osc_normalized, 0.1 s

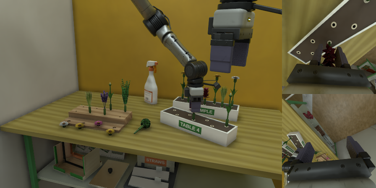R 605 58 386, 0 0 -100, 0 -100 0, 94. L 354 456 117, 2 6 -100, 60 -80 -3, 37. Base. Camera 753 -421 454, -60 74 -28, 78 63 1

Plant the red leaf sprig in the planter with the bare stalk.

[0.000, 0.000, 0.000, 0.000, 0.000, 0.000, -1.00, 0.000, 0.000, 0.000, 0.000, 0.000, 0.000, -0.27, 0.000, 0.000, 0.000]
